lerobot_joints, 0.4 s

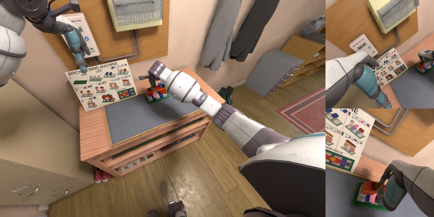R joints 56 29 -41 91 21 -78 46, 819 -180 896, 1 2 -100, 99 -16 0, 3, tips 24 41 132, 27 74 134, 9 54 89. L joints 87 39 -49 115 52 -105 55, 689 129 1248, 0 0 -100, -100 0 0, 119, tips 22 14 152, 30 -130 154, 6 -130 154. Torso joints 527. Camera 151 -25 1496, 59 -21 -78, -33 -94 0
{"right_j1.pos": 56.4, "right_j2.pos": 29.2, "right_j3.pos": -41.2, "right_j4.pos": 90.5, "right_j5.pos": 20.9, "right_j6.pos": -77.6, "right_j7.pos": 46.0, "right_grip.pos": 2, "right_thumb_x.pos": 24.3, "right_thumb_y.pos": 41.3, "right_thumb_z.pos": 132.2, "right_index_x.pos": 26.8, "right_index_y.pos": 74.4, "right_index_z.pos": 134.0, "right_middle_x.pos": 8.8, "right_middle_y.pos": 54.0, "right_middle_z.pos": 89.3, "left_j1.pos": 87.0, "left_j2.pos": 38.8, "left_j3.pos": -48.7, "left_j4.pos": 115.0, "left_j5.pos": 52.4, "left_j6.pos": -104.9, "left_j7.pos": 55.5, "left_grip.pos": 100, "left_thumb_x.pos": 21.6, "left_thumb_y.pos": 13.6, "left_thumb_z.pos": 151.9, "left_index_x.pos": 29.9, "left_index_y.pos": -129.6, "left_index_z.pos": 153.6, "left_middle_x.pos": 5.8, "left_middle_y.pos": -130.2, "left_middle_z.pos": 154.5, "t1.pos": 527.1}

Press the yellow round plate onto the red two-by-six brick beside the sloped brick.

{"right_j1.pos": 59.0, "right_j2.pos": 29.9, "right_j3.pos": -39.6, "right_j4.pos": 93.0, "right_j5.pos": 23.1, "right_j6.pos": -82.4, "right_j7.pos": 44.6, "right_grip.pos": 16, "right_thumb_x.pos": 24.4, "right_thumb_y.pos": 29.3, "right_thumb_z.pos": 134.4, "right_index_x.pos": 25.4, "right_index_y.pos": 86.7, "right_index_z.pos": 134.7, "right_middle_x.pos": 8.8, "right_middle_y.pos": 54.2, "right_middle_z.pos": 92.5, "left_j1.pos": 86.9, "left_j2.pos": 38.7, "left_j3.pos": -48.8, "left_j4.pos": 114.7, "left_j5.pos": 52.4, "left_j6.pos": -104.8, "left_j7.pos": 55.4, "left_grip.pos": 100, "left_thumb_x.pos": 21.6, "left_thumb_y.pos": 13.6, "left_thumb_z.pos": 151.9, "left_index_x.pos": 29.9, "left_index_y.pos": -129.6, "left_index_z.pos": 153.6, "left_middle_x.pos": 5.8, "left_middle_y.pos": -130.2, "left_middle_z.pos": 154.5, "t1.pos": 527.9}
